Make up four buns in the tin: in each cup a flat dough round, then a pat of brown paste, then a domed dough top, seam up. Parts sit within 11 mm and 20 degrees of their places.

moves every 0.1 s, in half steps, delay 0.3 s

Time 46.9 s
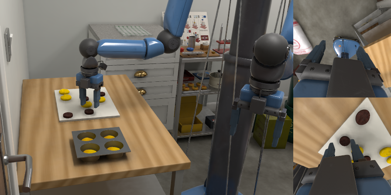C523 R450642562500600500406500534049e526578586 L570604438500600500413500548094e612568502

hold
R502514500
R500528500
R500528500
R500522500500500500485
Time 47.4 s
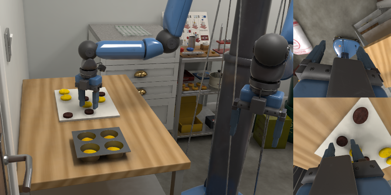C523 R449644563500600500406500534049e525578586 L570604438500600500413500548094e612568502

R500512500
R500504500
hold
R500500500
hold
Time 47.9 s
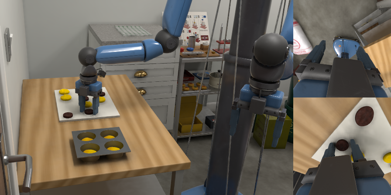C523 R449650563500600500406500534043e525578586 L570604438500600500413500548094e612568502

hold
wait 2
R500484500
R501466496
R504452476
R509448451
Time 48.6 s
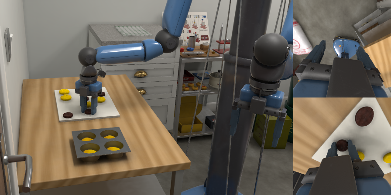C523 R449650563500600500406500534034e524578586 L570604438500600500413500548094e612568502

R512464422
R514482405
R514494398
R514500398
R514498398498500500500
